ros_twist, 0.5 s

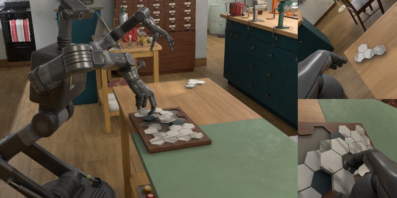R 485 -135 74, -6 2 -100, 91 -42 -6, 46, tips 16 17 124, 24 78 126, 6 78 125, -10 43 56, -22 42 51. L 440 484 212, 0 -1 -100, -96 -26 0, 96, tips 15 12 123, 21 -106 124, 4 -106 125, -13 -107 122, -28 -104 102. Base. Camera 835 -1503 640, -22 91 -34, 97 22 -3

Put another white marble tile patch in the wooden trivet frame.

right_twist: {linear: {x: 0.010, y: -0.033, z: -0.026}, angular: {x: -0.02, y: 0.00, z: -0.25}}
right_gripper: {position: 0.032}
right_thumb: {thumb_x: 0.000, thumb_y: 0.000, thumb_z: 0.000}
right_index: {index_x: 0.000, index_y: 0.000, index_z: 0.000}
right_middle: {middle_x: 0.000, middle_y: 0.000, middle_z: 0.000}
right_ring: {ring_x: 0.000, ring_y: 0.000, ring_z: 0.000}
right_little: {little_x: 0.000, little_y: 0.000, little_z: 0.000}
left_twist: {linear: {x: 0.000, y: 0.000, z: 0.000}, angular: {x: 0.00, y: 0.00, z: 0.00}}
left_gripper: {position: 0.096}
left_thumb: {thumb_x: 0.000, thumb_y: 0.000, thumb_z: 0.000}
left_index: {index_x: 0.000, index_y: 0.000, index_z: 0.000}
left_middle: {middle_x: 0.000, middle_y: 0.000, middle_z: 0.000}
left_ring: {ring_x: 0.000, ring_y: 0.000, ring_z: 0.000}
left_little: {little_x: 0.000, little_y: 0.000, little_z: 0.000}
cmd_vel: {linear: {x: 0.000, y: 0.000}, angular: {z: 0.000}}
